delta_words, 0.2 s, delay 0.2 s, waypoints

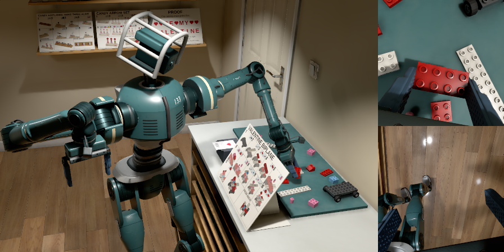R -295 721 1048, 0 100 0, -85 0 -52, 110. L 510 1061 1603, 48 86 -15, -31 1 -95, 63. Base. Camera 1136, 1 46 89, 100 -1 0

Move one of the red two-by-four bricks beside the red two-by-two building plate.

R right 1 up 1 away 2 tipaway 0 L right 1 away 1 cw 1 close 10 B511496497
